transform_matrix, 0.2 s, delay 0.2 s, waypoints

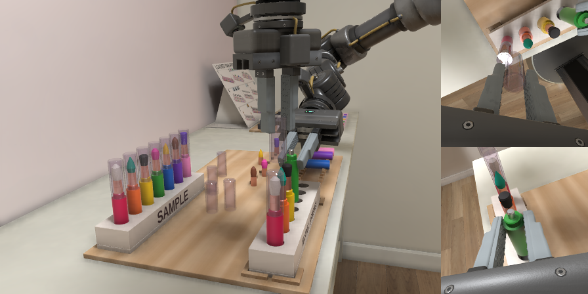R 424 8 135, 31 85 -43, 94 -35 0, 22. L 444 119 218, 0 0 -100, -77 -64 0, 23. Base. Camera 424 650 315, 18 -95 -24, -98 -18 -4
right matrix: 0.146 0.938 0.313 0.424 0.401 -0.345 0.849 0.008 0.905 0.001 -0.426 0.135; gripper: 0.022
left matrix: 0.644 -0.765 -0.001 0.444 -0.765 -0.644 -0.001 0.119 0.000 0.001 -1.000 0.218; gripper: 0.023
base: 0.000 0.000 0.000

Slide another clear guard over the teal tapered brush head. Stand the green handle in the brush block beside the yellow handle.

right matrix: 0.157 0.937 0.313 0.424 0.401 -0.350 0.846 0.008 0.902 -0.008 -0.431 0.115; gripper: 0.012
left matrix: 0.644 -0.765 0.000 0.442 -0.765 -0.644 0.000 0.099 0.000 0.000 -1.000 0.212; gripper: 0.020
